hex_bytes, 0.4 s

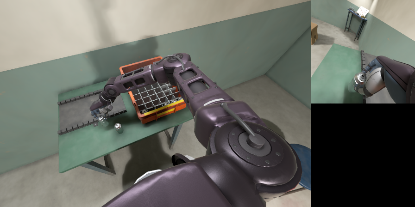R -265 555 290, -1 97 -24, -100 0 3, 16, tips 13 19 104, 12 59 105, 6 36 56, -8 34 50, -18 33 46. Base. Head -33 56. Camera 663, 0 83 56, 100 0 0

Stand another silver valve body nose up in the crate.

89D6F641D8077FB813FB08008008008008008008008077DF7FB8047E48058007F2800800800800800
